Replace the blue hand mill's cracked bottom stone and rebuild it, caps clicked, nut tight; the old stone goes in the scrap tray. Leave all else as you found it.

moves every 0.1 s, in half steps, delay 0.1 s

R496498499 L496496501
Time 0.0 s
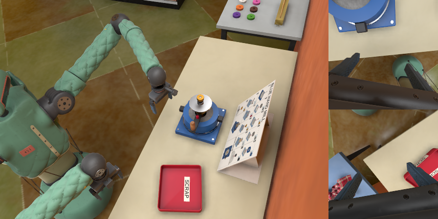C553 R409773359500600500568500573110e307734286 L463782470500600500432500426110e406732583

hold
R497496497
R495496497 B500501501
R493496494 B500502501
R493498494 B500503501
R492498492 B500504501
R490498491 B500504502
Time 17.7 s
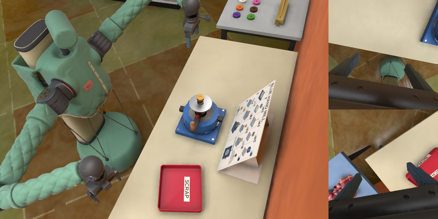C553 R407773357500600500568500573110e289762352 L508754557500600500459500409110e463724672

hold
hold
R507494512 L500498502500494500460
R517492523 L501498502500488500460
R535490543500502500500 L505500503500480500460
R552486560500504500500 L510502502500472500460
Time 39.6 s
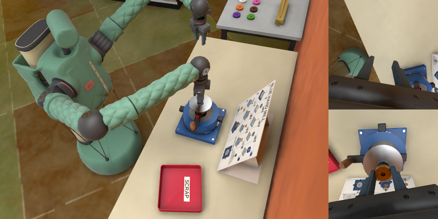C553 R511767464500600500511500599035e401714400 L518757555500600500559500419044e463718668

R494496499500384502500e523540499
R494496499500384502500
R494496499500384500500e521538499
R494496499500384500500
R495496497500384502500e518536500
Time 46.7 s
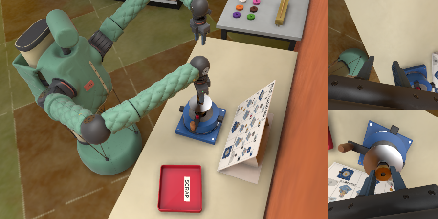C553 R511767464500600500469500595035e402718399 L518757555500600500559500419044e463718668

R494496499500384502500
R494496499500380502500e518536500
R494496499500382502500
R494496499500382502500e520534503
R494496499500384500500
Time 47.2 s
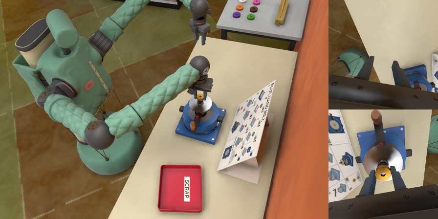C553 R511767464500600500402500521035e404726397 L518757555500600500559500419044e463718668

R497496497500382502500e521532507
R497496497500382502500
R496496499500384500500e517528506
R497496497500384500500
R496496499500384502500e515526506
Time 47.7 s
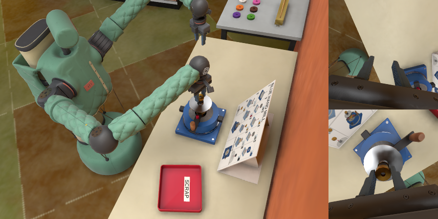C553 R511767464500600500433500426035e406732395 L518757555500600500559500419044e463718668

R496496499500384500500
R496496499500386500500e519524509
R496496499500422500500
R496496499500464500500
hold
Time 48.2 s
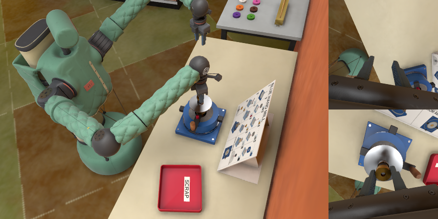C553 R511767464500600500521500402035e407737395 L518757555500600500559500419044e463718668

hold
R498496500500502500511
hold
hold
hold
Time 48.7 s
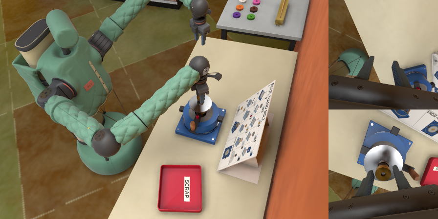C553 R511766464500600500524500403046e408737395 L518757555500600500559500419044e463718668

R496498499500502500500
R496498499500538500500
R496496499500582500500e506492510
R496496499500606500500
R496496499500614500500e504484511
R499498498500614500500
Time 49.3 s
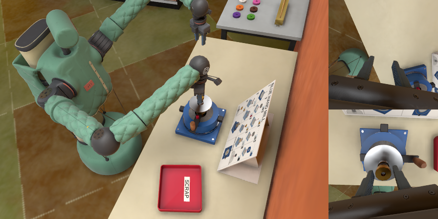C553 R511766464500600500476500403046e407735395 L518757555500600500559500419044e463718668

R499494498498614500500e505482514
R498498500500614500500
R496496499500618498500e504482511
R496498499500618498500
R496496499500614500500e503480513
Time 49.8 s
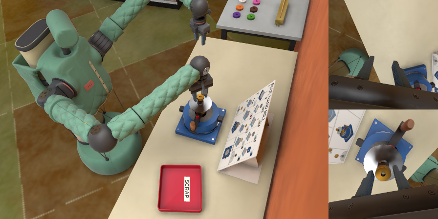C553 R511766464500600500401500483046e405728396 L518757555500600500559500419044e463718668

R496498499500614500500
R498494500500614500500e503480515
R498498500500612500500
R497496497500614500500e501478515
R496498499500614498500
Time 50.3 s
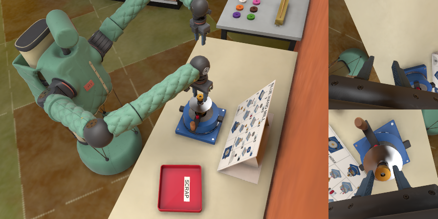C553 R511766464500600500428500570046e403722398 L518757555500600500559500419044e463718668

R496494499500616498500e502476517
R496498499500614500500
R498496500500616500500e503474521
R498498500500616500500
R498496500500614498500e503472523
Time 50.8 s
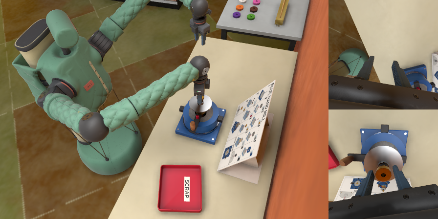C553 R511767464500600500524500597046e401714400 L518757555500600500559500419044e463718668

R496498499500614498500
R496494499500616500500e502470527
R496496499500616500500
R498496500500616498500e503470530
R499498498500616498500
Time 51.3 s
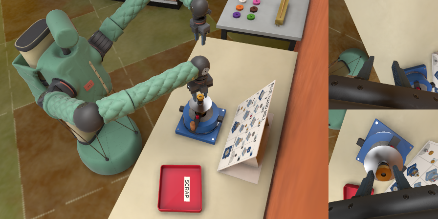C553 R511766464500600500596500528046e398704405 L518757555500600500559500419044e463718668

R496496499500614500500e504470534
R496496499500580500500
R496496499500534500500
hold
R499498498500500500460
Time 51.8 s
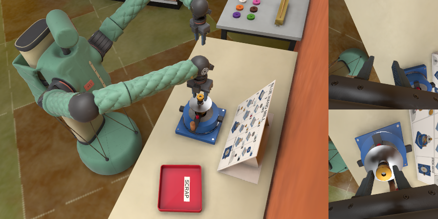C553 R511766464500600500588500453046e396696410 L518757556500600500559500419044e463718668

R499498498500500500460
R498498500500500498460
R496498499500498498490
R496498499500496500490
R496496499500462500490e519522498
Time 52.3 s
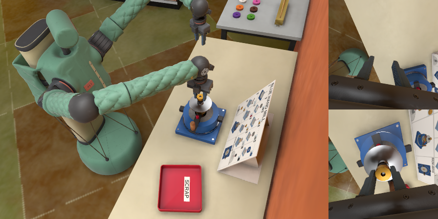C553 R511766464500600500588500453035e396696410 L518757555500600500559500419044e463718668

R496496501500418500500
R496496501500390500500e525550481
R496496501500386500500
R496496501500384500500e526550486
R496496501502382500500
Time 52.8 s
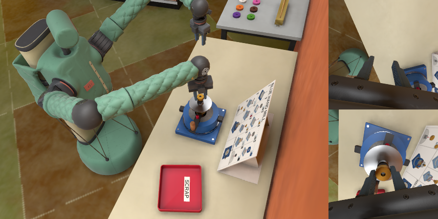C553 R511766464500600499598500520035e398703405 L518757555500600500559500419044e463718668

R496496501502384500500e526548488
R494496501500386502500
R494496501500384502500e524544493
R494496501500384502500
R494496501500384502500e522544495
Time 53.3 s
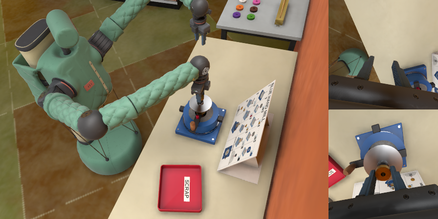C553 R511766464500600500531500595035e400713400 L518757555500600500559500419044e463718668

R494496499500384502500e523540499
R494496499500382502500
R494496499500384502500e523540499
R494496499500384502500
R494496499500384502500e522534503
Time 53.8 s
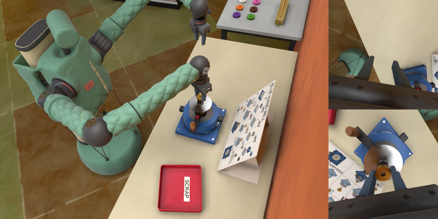C553 R511766464500600500433500574035e403722398 L518757555500600500559500419044e463718668

R494496499500384502500
R494496499500386502500e519534505
R494496499500384502500
R497496497500384502500e518532504
R497496497500384502500
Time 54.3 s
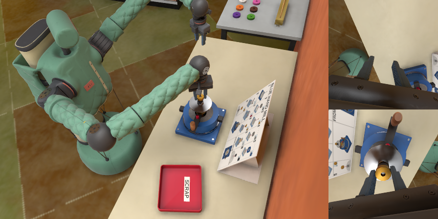C553 R511766464500600500402500479035e405729396 L518757555500600500559500419044e463718668

R497496497500386502500e519528507
R497496497500386502500
R496498499500384500500e515526506
R496498499500384500500
R498496500500390500500e515524508
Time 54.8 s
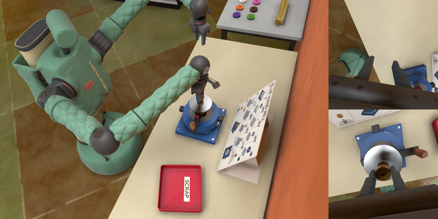C553 R511766464500600500470500405035e407735395 L518757555500600500559500419044e463718668

R498496500500422500500
R496492499500468500500
R496492499
hold
hold
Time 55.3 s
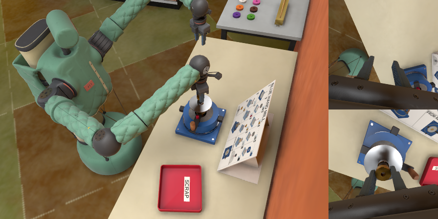C553 R511766464500600500525500403035e408737395 L518757555500600500559500419044e463718668

R496484499
R496472499
R497462495
R499462487500502498500 L497496497
R500480467500508498500e497498497 L497498487
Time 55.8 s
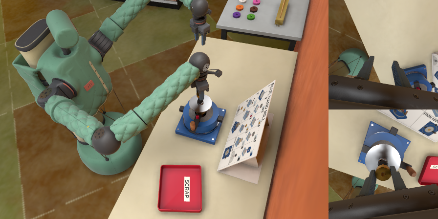C553 R511760463500600500524500403035e408735396 L518757555500600500559500419044e463718668

R500504449500516500500e493508488 L495500470
R501522436500524500500e490518481 L493500443
R500532438500532500500e492524482 L492500420
R499536442500536500500e494524484 L491498401
R499536451500538500500e493524486 L489494390
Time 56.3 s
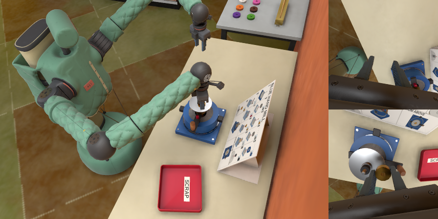C553 R511764450500600500504500400035e403736391 L517758542500600501559501419044e467714660

R499536452500540500500e495524486 L488492384498498500500
R499536452500540500500e495524486 L488490386
R499538454500538500500e493526486 L490488387
R499538454498538500500e496526489 L490490387
R499542454498538500500e496528489 L488490384
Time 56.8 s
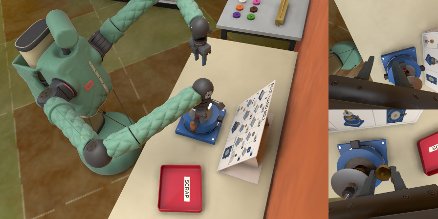C553 R512775437499600500469500405035e399741385 L515756512500600500560500420044e474706635

R500542459500538498500e496528489 L490492387
R500542459500538498500e496530489 L490494385
R499542461500538500500e498530491 L490498387
R501546463500540500500e501530494 L488502386
R500548465500540500500e501530494 L491512393
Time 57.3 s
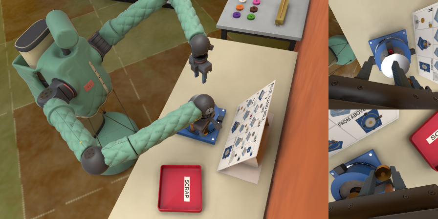C553 R512788426500600500438500422035e395746381 L513755482500600500560500420044e477702607

R500548467500538500500e501532494 L492526412
R499550471500538500500e505530497 L495540435
R500554475500538500500 L496552466
R501558480498538500500 L498554489
R499566485498534500500 L500542502
